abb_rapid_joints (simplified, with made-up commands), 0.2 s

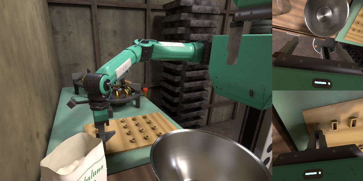R joints 95 11 -111 57 -74 76 48, 747 -71 66, 0 0 -100, -8 -100 0, 9. L joints 137 51 -112 105 122 -98 51, 507 279 376, 0 0 -100, 0 -100 0, 110. Torso joints 572. Base. Camera 828 445 420, -38 -87 -32, -92 40 0
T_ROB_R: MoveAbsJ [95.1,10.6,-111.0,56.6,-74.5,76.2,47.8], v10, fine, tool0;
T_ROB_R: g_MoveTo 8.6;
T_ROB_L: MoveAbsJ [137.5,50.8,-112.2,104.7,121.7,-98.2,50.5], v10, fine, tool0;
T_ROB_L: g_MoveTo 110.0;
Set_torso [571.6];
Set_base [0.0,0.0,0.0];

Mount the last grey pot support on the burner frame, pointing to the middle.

T_ROB_R: MoveAbsJ [97.9,11.1,-109.8,57.3,-73.5,79.0,47.9], v200, fine, tool0;
T_ROB_R: g_MoveTo 0.0;
T_ROB_L: MoveAbsJ [137.5,50.8,-112.2,104.8,121.7,-98.2,50.6], v10, fine, tool0;
